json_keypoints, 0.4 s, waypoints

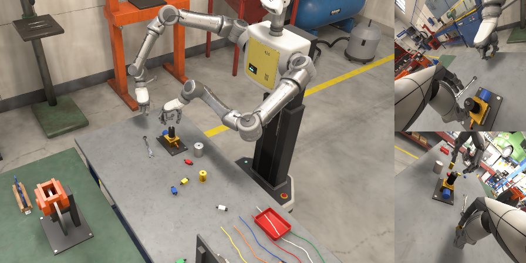R 632 -327 78, 0 0 -100, 40 91 0, 0, tips 18 40 122, 19 62 124, 7 49 68, -12 47 60. L 602 -108 155, 0 0 -100, -87 50 0, 48, tips 13 -18 134, 25 -83 136, 7 -83 135, -11 -43 71. Base. Camera 1363 1169 1299, -46 -63 -63, -82 57 3
{"right": {"points": [632.1, -327.0, 198.5, 627.5, -336.0, 78.5, 635.6, -317.7, 78.5], "thumb": [17.9, 39.8, 121.7], "index": [18.8, 62.4, 123.6], "middle": [7.1, 48.8, 67.6], "ring": [-11.6, 47.0, 60.2]}, "left": {"points": [603.0, -108.4, 274.8, 572.9, -91.2, 154.9, 632.0, -125.3, 154.6], "thumb": [13.3, -18.4, 134.5], "index": [25.3, -82.9, 135.8], "middle": [6.5, -82.9, 135.4], "ring": [-10.6, -43.0, 71.5]}, "base": [0.0, 0.0, 0.000]}

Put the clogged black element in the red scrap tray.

{"right": {"points": [632.2, -327.4, 198.4, 627.6, -336.3, 78.4, 635.7, -318.1, 78.4], "thumb": [21.9, 68.6, 105.8], "index": [24.8, 36.3, 107.4], "middle": [7.1, 48.0, 68.2], "ring": [-11.6, 47.1, 60.2]}, "left": {"points": [603.0, -108.6, 269.6, 573.0, -91.5, 149.7, 632.3, -125.8, 149.5], "thumb": [13.1, -18.0, 134.5], "index": [25.2, -82.9, 135.4], "middle": [6.5, -82.8, 135.5], "ring": [-10.6, -43.0, 71.6]}}
